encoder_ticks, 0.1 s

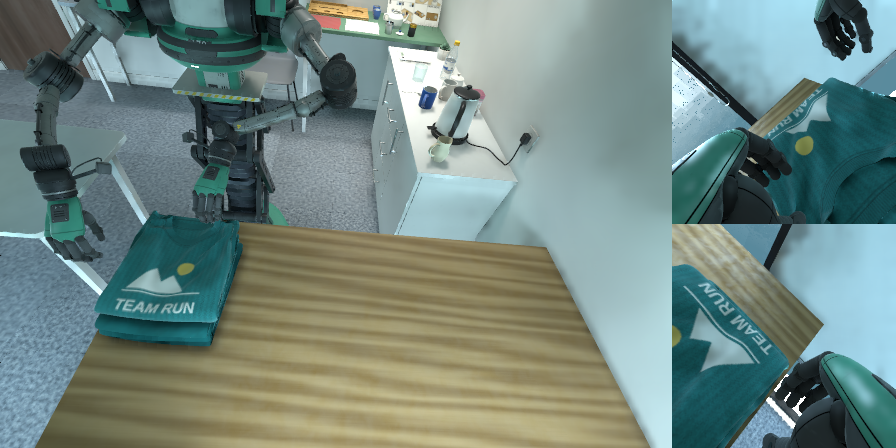R joints 53 32 -57 72 50 -58 21, 604 -166 168, -10 5 -99, 97 22 -8, 35, tips 15 22 125, 21 72 126, 4 72 125, -13 73 122, -28 75 110. L joints 72 42 -105 114 11 -60 90, 466 62 167, 22 -5 -97, -96 18 -22, 41, tips 15 -19 124, 21 -74 126, 4 -77 125, -12 -75 122, -28 -78 109. Torso joints 408. Base. Camera 1034 362 829, -64 7 -76, -2 99 10
2653,2417,1398,2865,2619,1390,2291,35,15,22,125,21,72,126,4,72,125,-13,73,122,-28,75,110,2867,2531,852,3342,2177,1364,3076,41,15,-19,124,21,-74,126,4,-77,125,-12,-75,122,-28,-78,109,408,0,0,2048

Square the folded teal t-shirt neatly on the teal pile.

2658,2404,1389,2872,2591,1368,2326,35,15,21,125,21,72,125,4,72,125,-13,72,122,-27,75,110,2898,2519,866,3276,2300,1407,3002,39,15,-21,124,21,-73,126,4,-76,125,-12,-75,122,-28,-76,109,408,0,0,2048
